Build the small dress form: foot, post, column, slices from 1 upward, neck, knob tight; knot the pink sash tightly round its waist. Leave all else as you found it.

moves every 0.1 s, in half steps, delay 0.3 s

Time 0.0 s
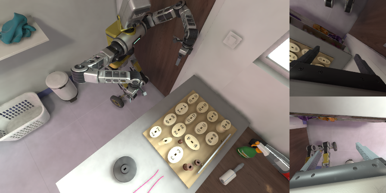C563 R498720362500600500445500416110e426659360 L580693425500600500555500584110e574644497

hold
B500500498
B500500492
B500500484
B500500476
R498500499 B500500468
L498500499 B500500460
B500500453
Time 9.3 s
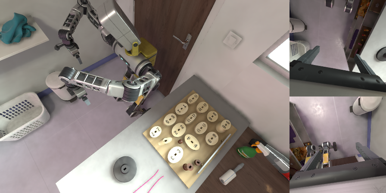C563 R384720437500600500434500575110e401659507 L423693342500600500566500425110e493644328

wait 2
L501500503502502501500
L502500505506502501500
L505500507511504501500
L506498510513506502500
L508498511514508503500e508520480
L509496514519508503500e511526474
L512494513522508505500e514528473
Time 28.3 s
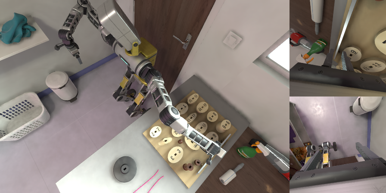C563 R384720437500600500434500575110e401659507 L637734277561579506440541569026e545670309

L513556484500502500500
L513558484
L510550489
L506538492
L503520495
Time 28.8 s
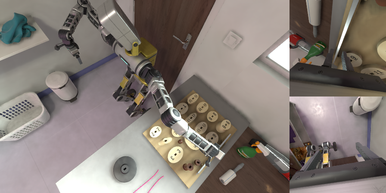C563 R384720437500600500434500575110e401659507 L639742274561579506440540569026e548676309

L501506498
hold
L499500502500500500474
hold
hold
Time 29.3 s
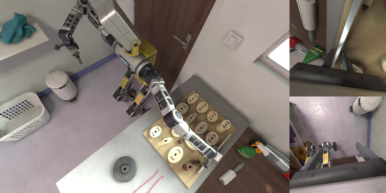C563 R384720437500600500434500575110e401659507 L641751272561579506441541569026e552683309

L498502499
hold
hold
L500480500
L498454499
L489422499499500502500
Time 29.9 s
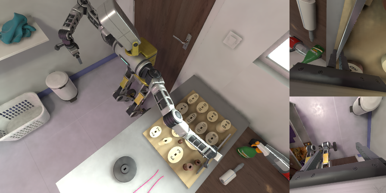C563 R384720437500600500434500575110e401659507 L641751272561579506441541569010e552682309

L473404500499500506500
L433418499497500514500
L394446500494500524500
L372460500493500530500
L367462501495500531500
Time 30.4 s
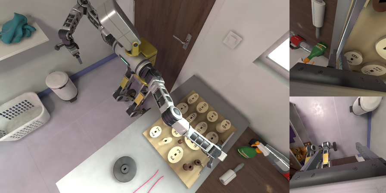C563 R384720437500600500434500575110e401659507 L633732272556583504438538569010e545668309

L365464500493500530500
L366464499493500532500
L366464499493500532500
L364462498492502529500
L364460498490504529500
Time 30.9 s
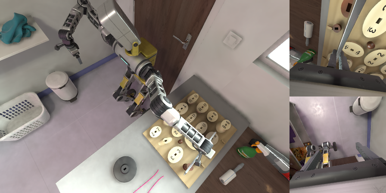C563 R384720437500600500434500575110e401659507 L602723272533594498430526567010e530651314

L364458498490504529500
L364460498489504530500
L365460496488502528500
L364462498486502527500
L362464497486504527500
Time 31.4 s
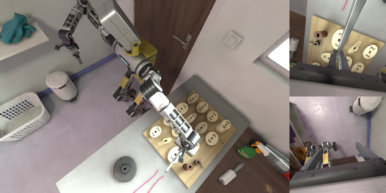C563 R384720437500600500434500575110e401659507 L562711272504599487427512567010e514633330

L364466498485504526500
L364466498483504525500
L364466498483504525500
L369468496484502523500
L394474497488502519500
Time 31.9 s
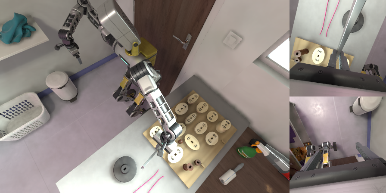C563 R384720437500600500434500575110e401659507 L526701271480594473427504568010e503625346

L422482498491502513500
L458490499
L487496500498500504500
hold
hold
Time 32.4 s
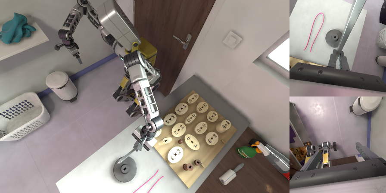C563 R384720437500600500434500575110e401659507 L502695271466587464427500569010e498624355

L492484476491508509500
L481466450481514519500
L469462433472510528500e532500469
L455466425467504533500e514512464
L447476423466502536500e513516457
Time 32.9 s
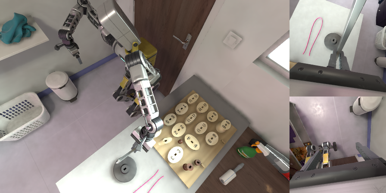C563 R384720438500600500434500575110e401659507 L500692267460583461430500572010e499623354

L450488427468500535500e510522454
L469512450477500524500e499524459
L485532477487500512500e493522470
L495526493
hold
